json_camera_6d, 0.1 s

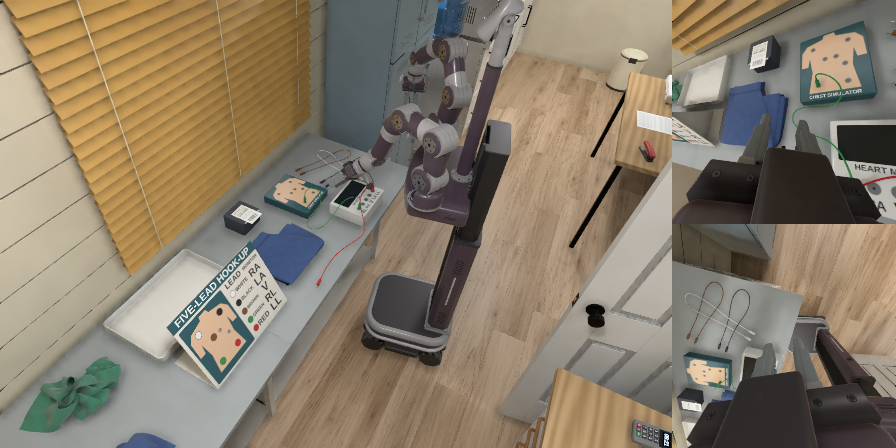R 344 -564 2114, -6 68 73, 100 10 -1, 28. L -7 -171 1929, -77 45 45, 46 -10 88, 38. Base. Camera 2253, 4 -71 -70
{"right": {"position": [0.344, -0.564, 2.114], "rotation": [0.079, -0.724, 0.686, 0.995, 0.097, -0.011], "gripper": 0.028}, "left": {"position": [-0.007, -0.171, 1.929], "rotation": [-0.444, -0.887, 0.131, 0.459, -0.099, 0.883], "gripper": 0.038}, "base": [0.000, 0.000, 0.000]}

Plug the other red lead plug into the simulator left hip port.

{"right": {"position": [0.344, -0.564, 2.113], "rotation": [0.079, -0.724, 0.685, 0.995, 0.097, -0.012], "gripper": 0.028}, "left": {"position": [-0.011, -0.125, 1.901], "rotation": [-0.445, -0.808, 0.386, 0.529, 0.111, 0.842], "gripper": 0.038}, "base": [0.000, 0.000, 0.000]}
